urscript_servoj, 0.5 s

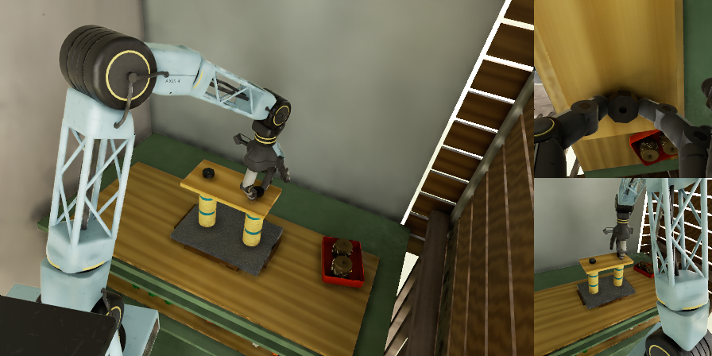R joints 8 17 -26 107 9 57 -8, 569 -291 261, 0 0 -100, 87 -50 0, 29, tips 0 -27 176, 30 95 176, 0 25 178, -30 105 172. Torso joints 465. Camera -345 -345 1062, 77 3 -64, 13 -98 12
servoj([0.1477, 0.2988, -0.4465, 1.8741, 0.1561, 1.0017, -0.1366])
rq_move(206)
set_thumb([0.000, -0.027, 0.176])
set_index([0.030, 0.095, 0.176])
set_middle([0.000, 0.025, 0.178])
set_ring([-0.030, 0.105, 0.172])
set_torso([0.465])

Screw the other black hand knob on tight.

servoj([0.0245, 0.3214, -0.6016, 1.8720, 0.2211, 1.0146, 0.7026])
rq_move(231)
set_thumb([0.000, -0.013, 0.171])
set_middle([0.000, 0.003, 0.170])
set_ring([-0.030, 0.104, 0.173])
